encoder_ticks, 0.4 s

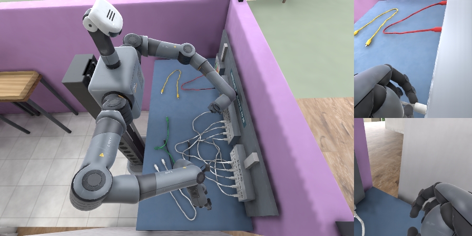R joints 91 111 -121 118 -135 55 -39, 440 -481 145, 41 10 -91, 9 -99 -7, 6, tips 17 31 108, 25 62 109, 6 44 75, -13 40 66. L joints 78 19 -90 53 -104 89 8, 588 47 69, 43 -3 -90, 59 -74 31, 0, tips 12 -41 106, 24 -54 111, 6 -45 63, -14 -43 57. Torso joints 757. Base. Camera 333 -569 984, -3 53 -85, 100 -1 -4
3086,3307,669,3396,508,2674,1609,6,17,31,108,25,62,109,6,44,75,-13,40,66,2935,2268,1027,2649,870,3064,2144,0,12,-41,106,24,-54,111,6,-45,63,-14,-43,57,757,0,0,2048

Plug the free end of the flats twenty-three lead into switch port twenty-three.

3085,3308,669,3394,508,2672,1608,6,17,30,108,25,63,109,6,44,74,-13,40,66,2937,2277,1027,2674,865,3062,2158,0,20,-51,100,23,-34,97,6,-45,63,-13,-43,57,757,0,0,2047
